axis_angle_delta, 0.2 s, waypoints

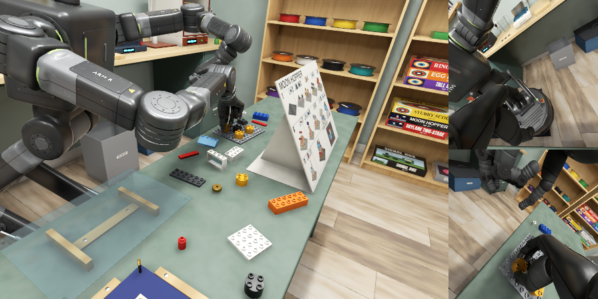R 501 106 794, 0 0 -100, 37 93 0, 24, tips 15 26 124, 24 65 125, 6 65 125, -10 42 56, -22 42 51. L 417 199 882, 0 0 -100, 99 -16 0, 46, tips 15 -16 124, 24 -77 125, 6 -77 125, -10 -40 66, -22 -40 59. Base. Camera 492 -760 1173, 1 87 -49, 100 3 8

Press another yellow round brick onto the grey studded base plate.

right position: -0.1 0.1 -0.4; rotation: 0.05 0.09 -0.99 0.2; gripper: 0.9; thumb: 0.2 2.3 -0.8; index: -0.2 -1.2 -0.4; middle: 0.0 -1.1 -0.5; ring: 0.0 0.0 0.0; little: 0.1 0.0 0.0
left position: 0.0 0.0 0.0; rotation: 0.97 0.21 -0.08 0.1; gripper: 4.6; thumb: 0.0 0.0 0.0; index: 0.0 0.0 0.0; middle: 0.0 -0.1 0.0; ring: 0.0 0.0 0.0; little: 0.0 0.0 -0.1
base: 0.0 0.0 0.0
